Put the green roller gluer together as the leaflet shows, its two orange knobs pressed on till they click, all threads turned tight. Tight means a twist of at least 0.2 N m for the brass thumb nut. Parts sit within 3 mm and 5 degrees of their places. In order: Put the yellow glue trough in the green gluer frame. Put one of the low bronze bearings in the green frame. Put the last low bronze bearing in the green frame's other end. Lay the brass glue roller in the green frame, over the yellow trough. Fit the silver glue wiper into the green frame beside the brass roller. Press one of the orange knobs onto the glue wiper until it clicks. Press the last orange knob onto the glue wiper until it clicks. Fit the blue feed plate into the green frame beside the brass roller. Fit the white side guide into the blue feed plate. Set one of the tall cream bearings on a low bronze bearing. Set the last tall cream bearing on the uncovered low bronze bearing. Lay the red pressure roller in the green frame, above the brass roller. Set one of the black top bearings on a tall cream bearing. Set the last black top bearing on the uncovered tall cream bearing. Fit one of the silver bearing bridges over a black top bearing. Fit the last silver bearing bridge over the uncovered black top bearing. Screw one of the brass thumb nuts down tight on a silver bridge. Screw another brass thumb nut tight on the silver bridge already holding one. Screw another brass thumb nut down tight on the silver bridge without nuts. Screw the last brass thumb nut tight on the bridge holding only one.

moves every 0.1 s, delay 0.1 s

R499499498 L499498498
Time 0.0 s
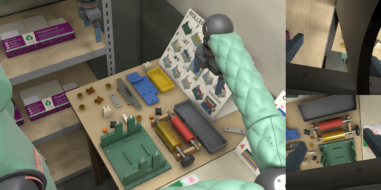C547 R556709458500600500549500413110e571669333 L450720541500600500549500413110e326684552

B499497500
L500498499 B498490500
B496480500
B493470500
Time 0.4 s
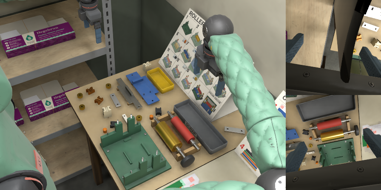C547 R556709456500600499549499413110e572669331 L451721539500600500549500413110e327684550

B491460500
B489451500
B488444500
B486438500
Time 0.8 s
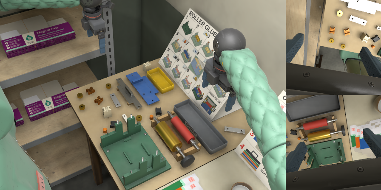C547 R562709437500600500549500413110e576670314 L457720520500600500549500413110e332684535

B485434500
R500498499 B485433499
B485430499
B485432500
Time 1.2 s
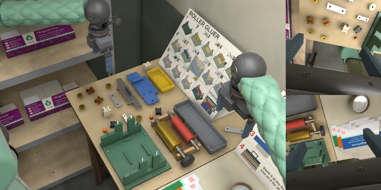C547 R570708410500600500549500413110e584669289 L465720494500600500549500413110e339684508

B486435500
B487440499
B488445500
B489454500
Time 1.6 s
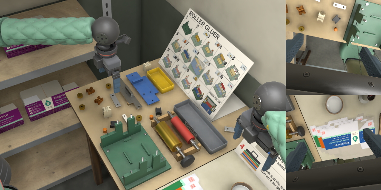C547 R578708384500600500549500413110e592669262 L473720467500600500549500413110e347684481

B491462500
B494471499
B496481500
hold
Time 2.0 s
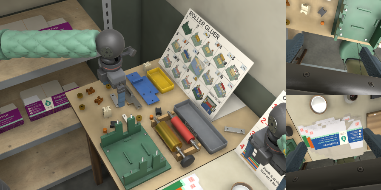C547 R583708369500600500549500413110e597669247 L477720453500600500549500413110e352684465

hold
hold
hold
hold
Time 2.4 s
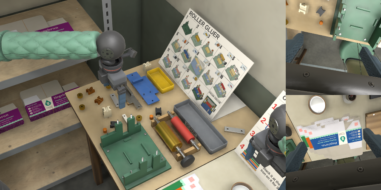C547 R582709370500600499549500413110e598669245 L477721453500600500549500413110e353684463

hold
hold
hold
hold
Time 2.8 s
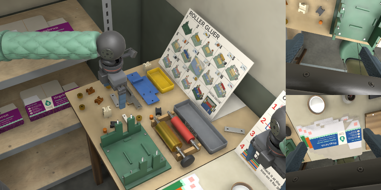C547 R583708369500600500549500413110e598669244 L477720452500600500549500413110e353684463

L499499499
hold
L504501504500500500474
L512506516
